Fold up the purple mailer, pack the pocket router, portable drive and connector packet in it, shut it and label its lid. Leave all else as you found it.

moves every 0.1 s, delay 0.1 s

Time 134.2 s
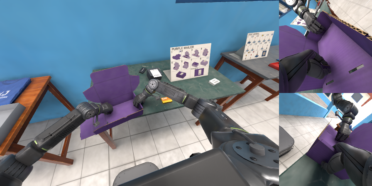C548 R502644345495600499407495464004t514536601i518552604m504554603r490559601l477560592e579595306 L449646333484596521422501437000t515466604i517456604m502459604r491461600l477457591e396600248

Rt502520490r500497500l500497500 Lm502507496
Rt502521490i499484494m500494499r500497500
Rr500497499
Rt503522489m500493498r500497499l500498499
Rt502520490
R499506499t502515493i500487495m500495498r500499500
R499512499t501512495i501489497m500496499
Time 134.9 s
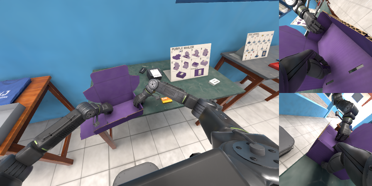C548 R502644345495600498407495464004t513536602i516552604m504553604r490555601l477557591e579595306 L449646333484596521422501437000t515466604i517456604m502459605r491461600l477457591e396600249

R499517499t501510496i501491497m500497499l501500500
R500519499t500508498i500492498
R500514499t501508497i499494498m500498499
Rt502512495m500499500l499500501
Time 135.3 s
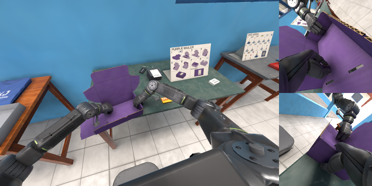C548 R502646345495600500407495464005t512533603i517550604m504552603r490555601l478557591e578596307 L449646333484596521422501437000t515466604i517456604m502459605r490461600l477457591e396600250

Rt502511495
R501511500t502511496m500500501
R501512499t502510496i500495499l500499500
hold
